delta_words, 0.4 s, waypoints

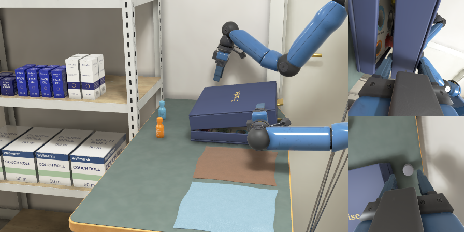R 194 519 2011, -23 97 6, 26 0 97, 58. L 309 545 1526, 22 1 98, -12 -99 3, 68. Base. Camera 661, -1 33 94, 100 2 0

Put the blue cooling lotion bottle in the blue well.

R left 36 up 24 near 50 ccw 2 tipleft 2 L up 1 away 1 tipaway 0 close 1 B500500500
